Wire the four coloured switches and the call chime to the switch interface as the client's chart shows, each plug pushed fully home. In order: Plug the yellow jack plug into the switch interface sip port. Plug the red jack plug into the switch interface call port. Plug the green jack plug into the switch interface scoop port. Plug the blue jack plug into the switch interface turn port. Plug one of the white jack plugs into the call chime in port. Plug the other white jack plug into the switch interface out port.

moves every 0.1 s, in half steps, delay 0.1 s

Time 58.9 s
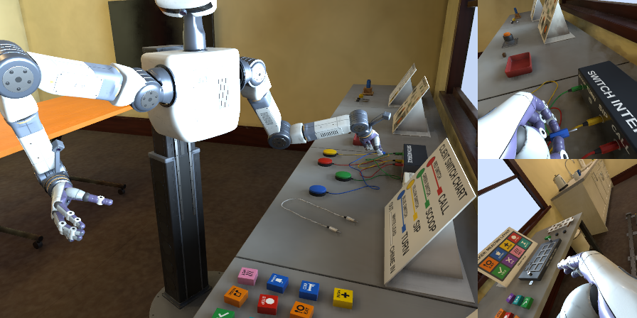C520 R410601450593531479476505403096t515488623i521606624m504606625r487607622l472604602e379516453 L648633628544589486469500405001t518465606i519444608m507455563r490457557l478459551e540610633

L558530561t501491496i502508495e537476506
L555538528
L544538502
L530530494
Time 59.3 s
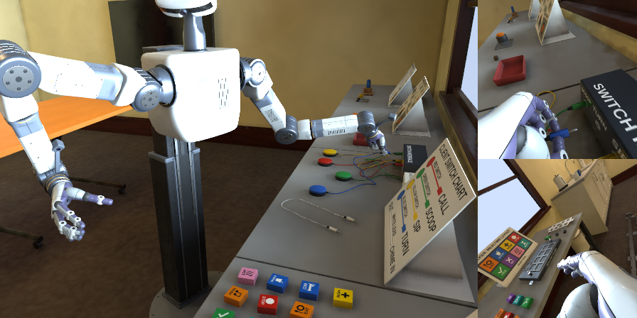C520 R410601450593531479476505403096t515488623i521606624m504606625r487607622l472604602e379516453 L657638639543589486469500405001t518465606i519444608m507455563r490457556l478459551e546606635

L516518492
Lt501494498i500506497
Lt501496499i500504498
hold
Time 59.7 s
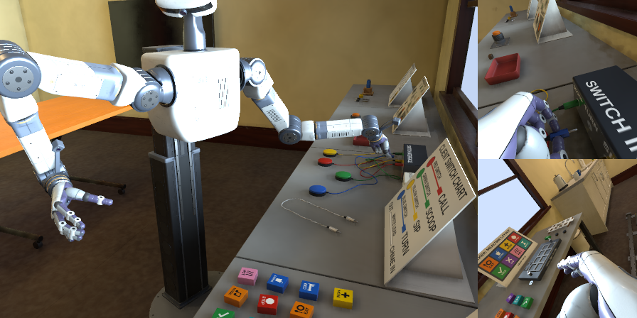C520 R410601450593531479476505403096t515488623i521606624m504606625r487607622l472604602e379516453 L661642638543589486469500405001t518465606i519444608m507455563r490457556l478459551e550605632

L499500498m500501501r500500501l501500501
Lt501495498
hold
L507500496
L514498493501498502500
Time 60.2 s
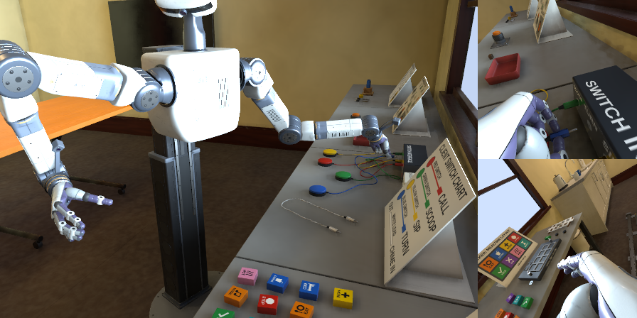C520 R410601450593531479476505403096t515488623i521606624m504606625r487607622l472604602e379516453 L661642638543589486469500405001t518466607i519444608m507456564r490457557l478459552e550605632

L520498490
L518498491502498504500
L514500493
L513498495
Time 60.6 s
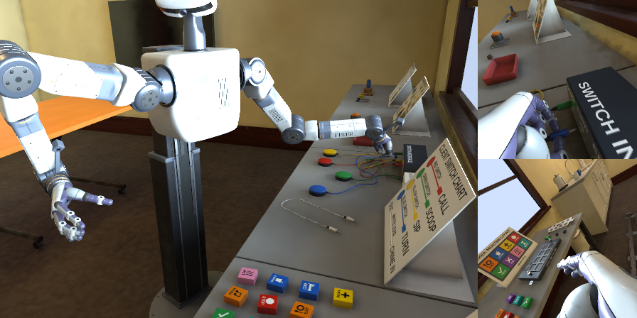C520 R410601450593531479476505403096t515488623i521606624m504606625r487607622l472604602e379516453 L664642637542590487470500405001t518465607i519444608m507456564r490457557l478459552e553604630

L512500494
L512498494
L509500495
Li501505497
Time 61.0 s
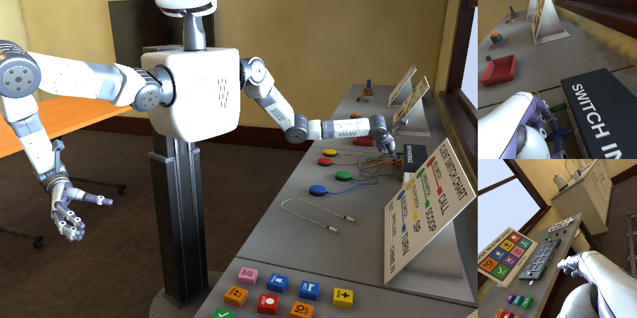C520 R410601450593531479476505403096t515488623i521606624m504606625r487607622l472604602e379516452 L666642636541590488471500404001t518465606i519444608m507456564r490457557l478459552e556603628

Lt501494497i501506496r500500499
Lt501493497i501507496m500499499l500500499
Lt501492496i501508496
Lt502487493i502513492m499500500l501500500
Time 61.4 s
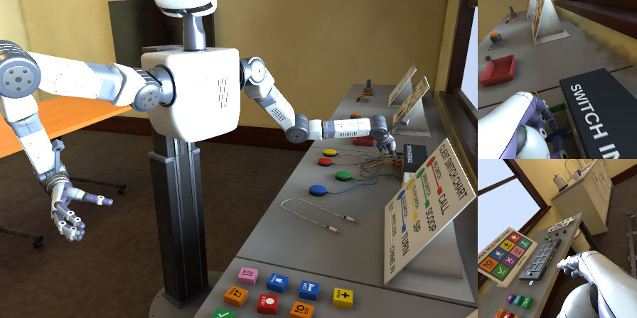C520 R410601450593531479476505403096t515488623i521606624m504606625r487607622l472604602e379516453 L667642635541590488471500404000t518465606i519444608m507456564r490457557l478459552e556603628

L504500498t503480488i504519487m500500501r500500501l500500501
L507500496t504478486i505520484r499500500
L511498495i504522483m500500499l500499500
L514498493
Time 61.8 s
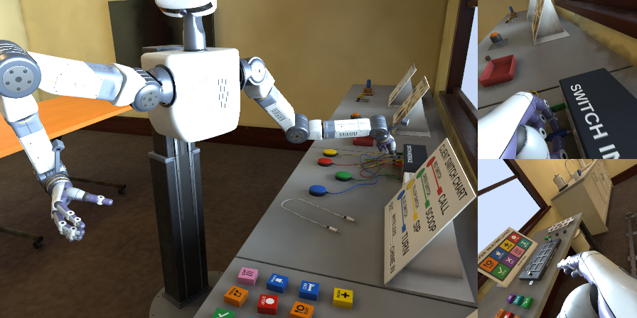C520 R410601450593531479476505403096t515488623i521606624m504606625r487607622l472604602e379516452 L667642635541590488471500404000t517464606i519444609m506455564r490457557l478459552e557602627

L519498493i505521484
L521498492
L524498490
L522498491
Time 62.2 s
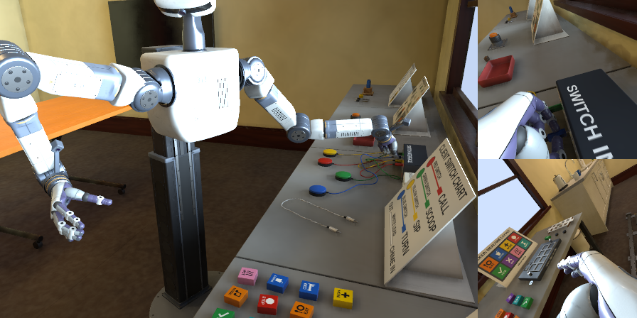C520 R410601450593531479477505403096t515488623i521606624m504606625r487607622l472604602e379516452 L669642635541590488471500404000t516464606i518444609m506455563r489457557l478458551e559602626

L519500493499500498500
L509500495
L504500498
L500500500
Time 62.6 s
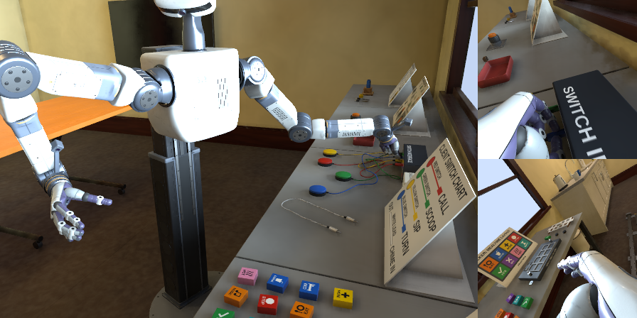C520 R410601450593531479477505403096t515488623i521606624m504606625r487607622l472604602e379516452 L670642634542590488471500404000t516463605i518444609m506455563r489457557l478458551e560601625

L496500502
L494500501
hold
hold
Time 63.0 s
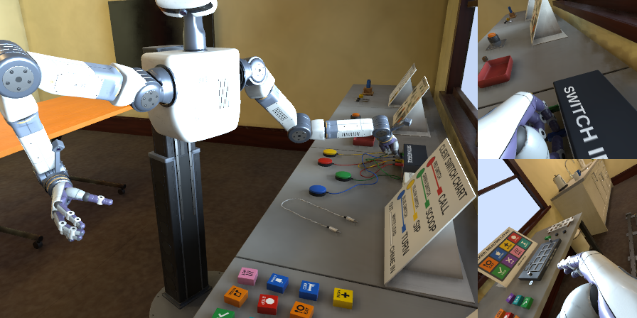C520 R410601450593531479476505403096t515488623i521606624m504606625r487607622l472604602e379516453 L669642634542590487471500404000t517464606i518444609m506455563r489457557l478458551e559602626

hold
Lt501489494i502512493
L500498500t499500500i500501500
L502496499t499502500i498498500
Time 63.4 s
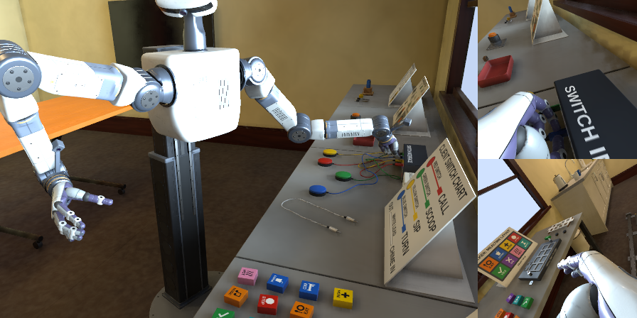C520 R410601450593531479476505403096t515488623i521606624m504606625r487607622l472604602e379516453 L669642635541590488471500404000t518464606i522443610m506455563r489457557l478458551e558602626

L504494500t499504500i495496498
Lt501505501i499496499
Lt500502500i499496499m500500501
Lm500501505r500502504l500501501
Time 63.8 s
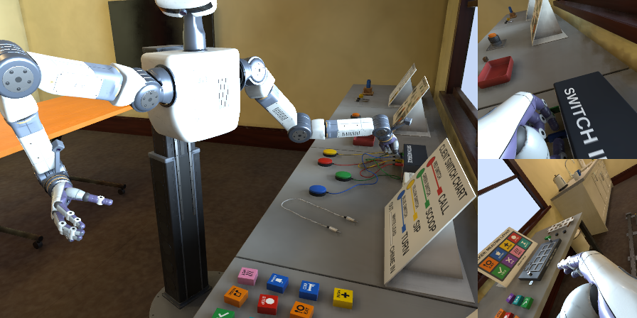C520 R410601450593531479476505403096t515488623i521606624m504606625r487607622l472604602e379516453 L670641634542590488471500404006t517468607i518440609m506455563r489457557l478458551e559601626

Lt500499499i499499499m500502507r501501504l501503503
Li500501499m500502508r501503505l501502506
L496488500m500500506r500501506
L488466499t500500501l500500503
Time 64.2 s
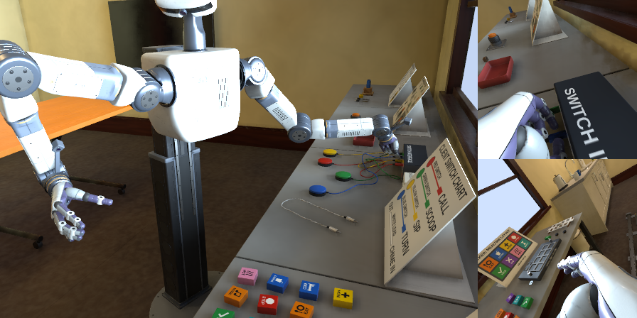C520 R410601450593531479476505403096t515488623i521606624m504606625r487607622l472604602e379516453 L670641635542590488471500404005t517467606i518438608m506458571r490460561l479460556e559601626

L471452483l500501502e481506521
L449450456500502500500m500500502r500500502l500500502
L431466430500506500500
L424482411498510501500l501500501
